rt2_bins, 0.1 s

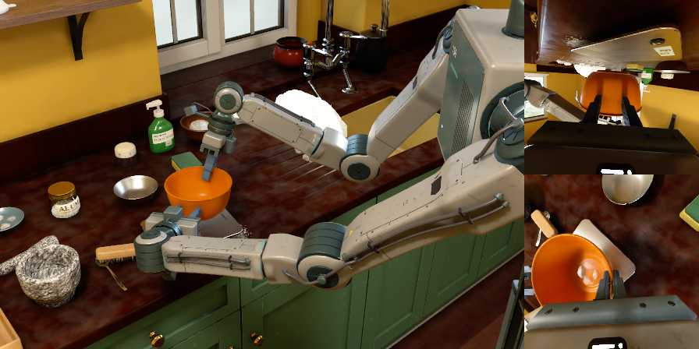R 664 -299 120, 27 20 -94, -10 -97 -24, 5. L 680 -138 116, -11 -97 -20, 99 -12 0, 36. Camera 380 982 909, 10 -85 -52, -99 -11 -1

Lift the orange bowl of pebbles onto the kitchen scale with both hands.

0 129 128 120 128 128 131 255 127 128 120 129 128 131 172
